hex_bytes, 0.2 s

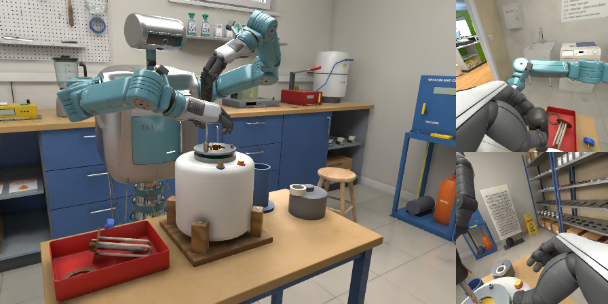R -34 153 837, 19 57 80, 97 0 -24, 46, tips 15 16 124, 21 77 126, 4 77 125. L -53 40 925, -51 84 19, 35 0 94, 22, tips 15 -28 124, 21 -65 125, 3 -65 125. Base. Camera 1243, 1 26 97, 100 -3 0

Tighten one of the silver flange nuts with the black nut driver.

8008008008008008008588008008008008008008008008008017FB8026707F5A74EE4800800800800800800800800800800800800
